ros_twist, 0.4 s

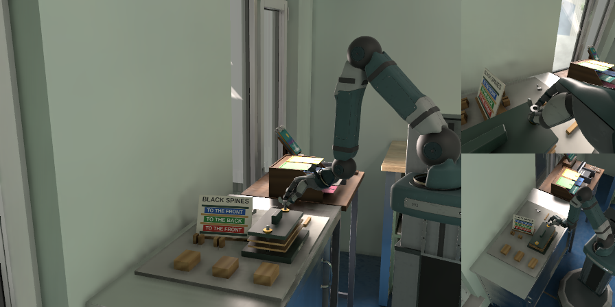R 76 -465 133, 44 -45 -77, -65 -76 7, 3, tips 17 38 124, 15 68 125, 7 44 65. Base. Camera 1459 318 667, -78 -58 -22, -59 81 -2

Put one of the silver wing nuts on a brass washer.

twist: {linear: {x: 0.000, y: -0.001, z: -0.024}, angular: {x: 0.00, y: 0.00, z: 0.00}}
gripper: {position: 0.000}
thumb: {thumb_x: 0.000, thumb_y: 0.000, thumb_z: 0.000}
index: {index_x: 0.000, index_y: 0.000, index_z: 0.000}
middle: {middle_x: 0.000, middle_y: 0.000, middle_z: 0.000}
cmd_vel: {linear: {x: 0.000, y: 0.000}, angular: {z: 0.000}}
